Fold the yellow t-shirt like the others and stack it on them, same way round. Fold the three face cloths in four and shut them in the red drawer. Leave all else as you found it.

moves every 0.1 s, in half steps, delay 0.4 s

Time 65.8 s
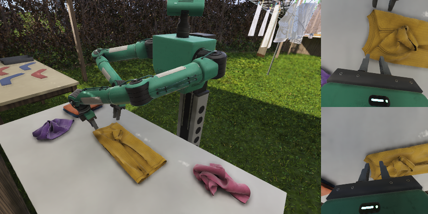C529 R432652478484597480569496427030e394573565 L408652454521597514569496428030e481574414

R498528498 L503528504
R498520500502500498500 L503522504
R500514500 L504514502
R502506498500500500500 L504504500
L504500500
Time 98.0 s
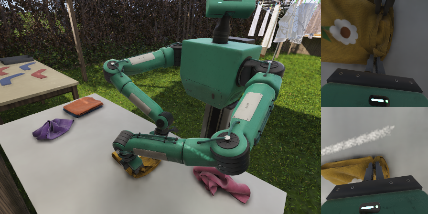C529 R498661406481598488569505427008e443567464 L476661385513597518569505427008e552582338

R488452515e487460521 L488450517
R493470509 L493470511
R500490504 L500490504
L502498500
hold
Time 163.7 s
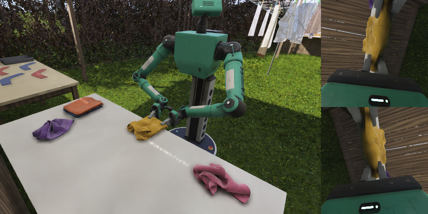C529 R485663495455515412490401489020e457628614 L507663477421515440510599511020e605609451

R502500500500500500495 L500498500500500500495
R502500500500500500495 L502498502500500500495
hold
hold
hold
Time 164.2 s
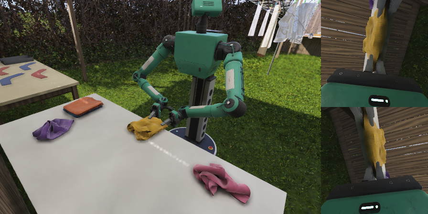C529 R485663494455514412491401489009e457628614 L507663476421514440509599511010e605609450

L500500500
hold
hold
hold
hold
hold
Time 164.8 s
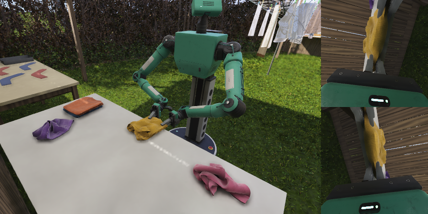C529 R485663494455514412491401489009e457628614 L507663477421514440509599511009e605609450

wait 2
R502484502504500497500 L502484502502500496500
R502470502507498495500 L504468502507500495500
R502456502509498493500 L504454502509500493500
R502446502511500491500 L502446500511500491500e507462477
R498442498516500488500 L498444498516500488500e503452472
R495446493520500484500 L495446495518500484500
R493448491520500482500 L493450493520500482500
R493450491520500482500e470464468 L493450491522500483500
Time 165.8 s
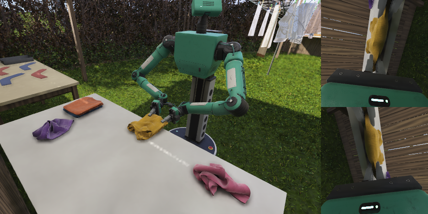C529 R485656495456521413486402483009e455626615 L507656477422521441514598517009e606605448

R491450491520500482500e468458464 L491450491522500483500
R491452489522500483500e472462464 L491450489520500482500
R491452489522500483500e478464463 L491450491520500482500
R493452491522500483500e478462463 L493452491520500484500
R495452491520500482500e478460463 L493454491522500485500
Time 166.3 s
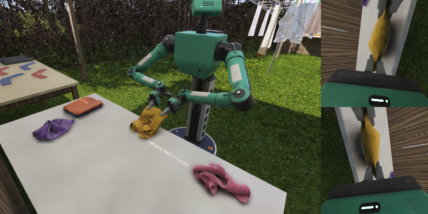C529 R484642493461543419471410466009e447618610 L505642475427544447529590534009e608592441

R495456491520500482500 L495454491522500483500
R493456491522500483500 L495454493522500483500
R493456493522500483500 L493456493520500482500
R493458493522500483500 L493458493520500482500e493446493
R493458491522500483500 L493456493522500483500
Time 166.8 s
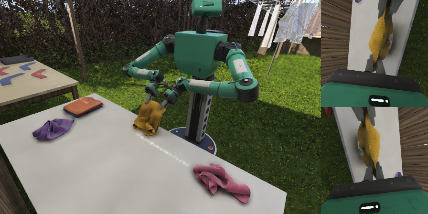C529 R481629489470564429458425449008e440607601 L503629471436564458542575550009e608577436

R495456491520500482500 L495456493522500483500
R495454493520500482500 L497456494520500482500
R497454496522500483500 L497454496520500482500
R498454500522500483500 L500454500522500483500
R502454504522500485500 L503454504522500483500
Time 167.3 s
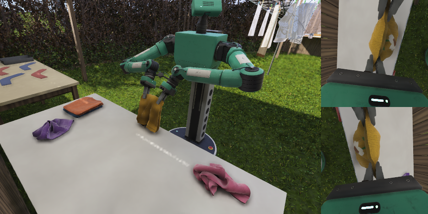C529 R479617487483582445447445436008e436597591 L500617469448581472553556564009e607563434

R507452509520500484500 L507452511522500483500
R511452511520502482500 L510452513520500482500
R512452516522500483500 L514452516520500482500
R519456522522500483500e496462479 L519456522520500482500e491476505
R525462529520500484500e489452491 L524462531520500484500
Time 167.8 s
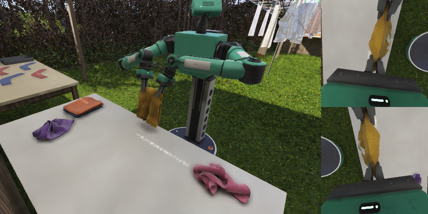C529 R478605486497593463440468427008e435589582 L500605468463592490561532573009e605553434

R530470538516500488500e488458501 L530470538516500486500
R531480540511500489500e487466510 L533482540511500489500
R528486536509500493500e491474507 L528488536509500493500
R523490527507500495500e493480505 L521490527507500495500
R512496514e495488505 L512494514504500497500
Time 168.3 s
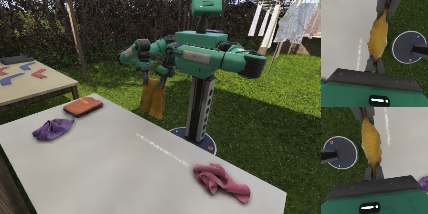C529 R483593492512597481437493423008e434579576 L505593474478597508564508576009e603547435

L505498505
hold
hold
R502498502
hold
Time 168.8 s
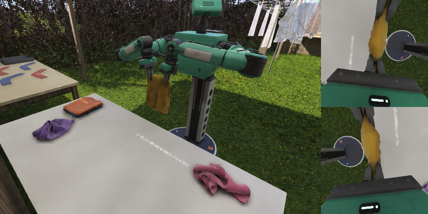C529 R489591498517598486436500423008e432572578 L510591481484598514564500577009e604546434

R503498504
L502498504
hold
hold
hold
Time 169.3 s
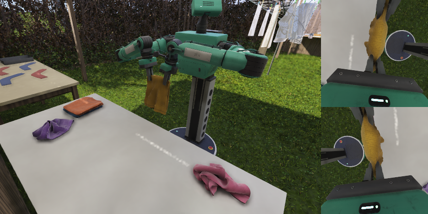C529 R489591498517598486436500423008e432572578 L510591481484598514564500577009e604546434

hold
hold
hold
hold
hold
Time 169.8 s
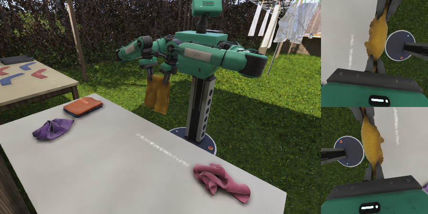C529 R489591499517598486436500423008e432572578 L510591481484598514564500577009e603546434

hold
hold
hold
hold
hold
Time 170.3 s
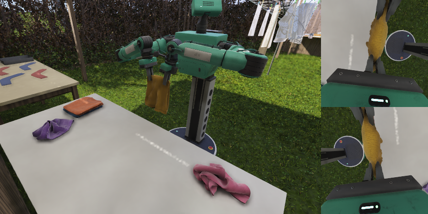C529 R489591499517598486436500423008e432572578 L510591481484598514564500577009e603546434

hold
hold
hold
hold
hold
